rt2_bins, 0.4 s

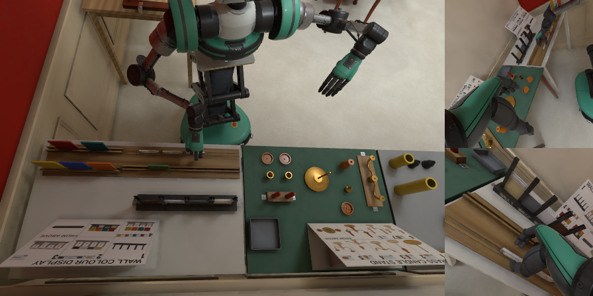R 422 -227 30, 1 -1 -100, 97 -25 1, 36, tips 15 21 124, 23 72 125, 6 72 125, -10 40 66, -21 39 60. L 347 333 308, 0 -1 -100, -58 81 -1, 90, tips 15 6 125, 21 -99 125, 4 -99 125, -12 -100 122, -28 -100 105. Base. Camera 788 -321 1083, -31 18 -93, 26 96 10

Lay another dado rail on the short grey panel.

0 128 127 118 128 128 128 175 128 131 128 128 125 128 128 125 128 128 128 128 128 128 128 128 128 128 128 128 128 16 128 128 128 128 128 128 128 128 128 128 128 128 128 128 128 128 128 128
